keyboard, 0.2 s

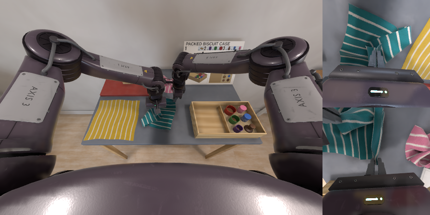R 89 564 442, -6 100 0, 1 0 100, 9. L -30 581 356, 0 100 1, -100 0 -7, 2. Base. Head 0 56. Camera 630, 0 83 55, 100 0 0

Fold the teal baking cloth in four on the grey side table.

R> d2 r11 s7 x3 L> a5 r15 s2 e4
